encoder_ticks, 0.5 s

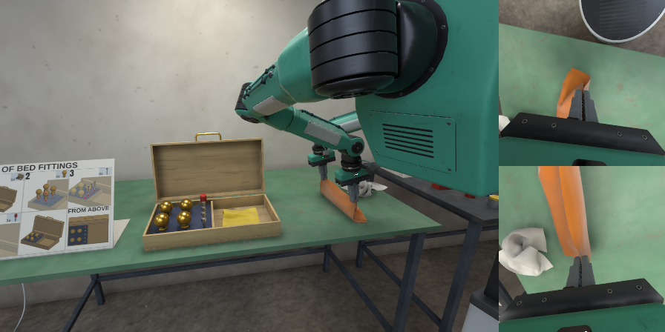R joints 73 28 -99 75 73 -80 65, 648 -215 92, -3 -21 -98, 23 95 -21, 3. L joints 78 -2 -115 93 76 -55 88, 413 -161 93, -4 -19 -98, 21 96 -19, 3. Torso joints 782. Base. Camera -210 522 494, 88 -37 -30, -40 -92 -2
2876,2372,918,2906,2875,1138,2789,3,2937,2021,738,3101,2913,1417,3047,3,782,0,0,2048

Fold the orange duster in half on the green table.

2863,2261,882,2790,2867,1109,2798,5,2907,2108,718,3130,2874,1514,3005,6,781,0,0,2048
